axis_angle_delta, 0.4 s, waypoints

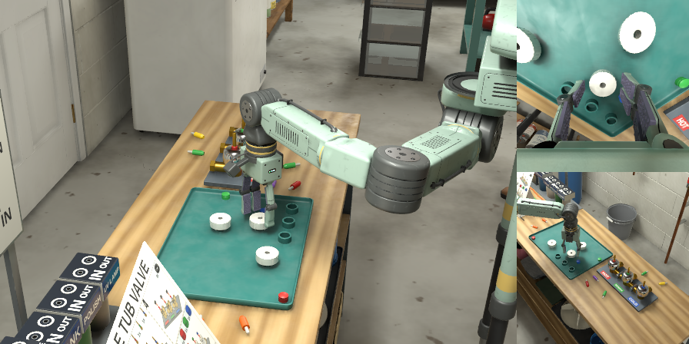R 628 147 46, 0 0 -100, 78 -62 0, 59. Camera 205 1430 869, 28 -84 -47, -95 -32 1

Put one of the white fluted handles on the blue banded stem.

position: -0.1 0.0 -1.0; rotation: 0.99 0.11 -0.06 0.1
